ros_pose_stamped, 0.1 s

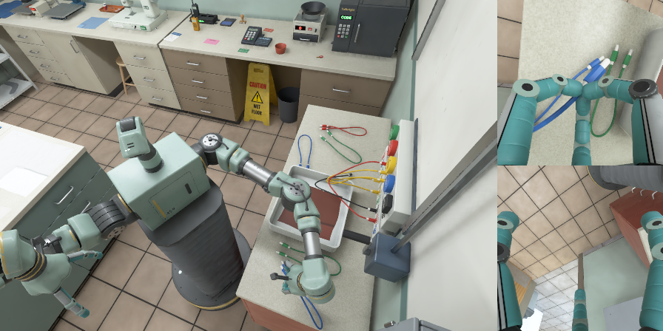R 218 -346 440, 0 0 -100, 57 82 0, 142, tips 0 -82 147, 71 41 147, -71 41 147. L 536 137 138, -40 1 -92, -87 32 38, 2, tips 0 11 130, 8 -1 134, -9 -1 134. Base. Camera 679 -77 1132, -50 35 -79, 66 75 -8
right_pose: {position: {x: 0.2181, y: -0.3458, z: 0.4401}, orientation: {x: -0.300, y: -0.954, z: -0.002, w: 0.000}}
right_gripper: {position: 0.1421}
right_thumb: {thumb_x: 0.0000, thumb_y: -0.0818, thumb_z: 0.1467}
right_index: {index_x: 0.0707, index_y: 0.0408, index_z: 0.1467}
right_middle: {middle_x: -0.0707, middle_y: 0.0408, middle_z: 0.1467}
left_pose: {position: {x: 0.5363, y: 0.1365, z: 0.1382}, orientation: {x: 0.569, y: -0.796, z: -0.122, w: 0.164}}
left_gripper: {position: 0.0023}
left_thumb: {thumb_x: 0.0000, thumb_y: 0.0108, thumb_z: 0.1304}
left_index: {index_x: 0.0080, index_y: -0.0008, index_z: 0.1344}
left_middle: {middle_x: -0.0086, middle_y: -0.0008, middle_z: 0.1338}
base: {forward: 0.0000, left: 0.0000, turn_left: 0.000}

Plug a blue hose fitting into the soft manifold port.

right_pose: {position: {x: 0.2181, y: -0.3458, z: 0.4401}, orientation: {x: -0.300, y: -0.954, z: -0.001, w: 0.000}}
left_pose: {position: {x: 0.5470, y: 0.1374, z: 0.2069}, orientation: {x: 0.406, y: -0.905, z: -0.092, w: 0.093}}
left_gripper: {position: 0.0000}
left_thumb: {thumb_x: 0.0000, thumb_y: 0.0105, thumb_z: 0.1302}
left_index: {index_x: -0.0019, index_y: 0.0015, index_z: 0.1281}
left_middle: {middle_x: 0.0010, middle_y: 0.0009, middle_z: 0.1285}
